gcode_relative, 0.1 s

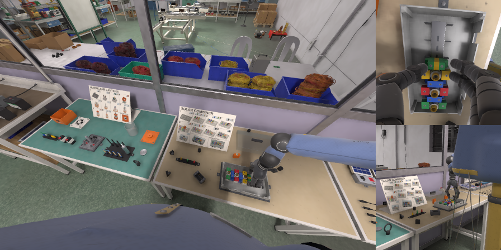R 477 -312 78, -2 -2 -100, -100 0 2, 46, tips 0 -34 176, 15 34 178, -15 35 178. Base. Camera 131 11 905, 62 16 -77, 24 -97 -1

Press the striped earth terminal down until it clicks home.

G91 G1 X-10.1 Y-0.2 Z-0.4 A0.7 B-0.4 C-0.3 S47.4
M100 (middle) 0.0 -1.0 -0.1
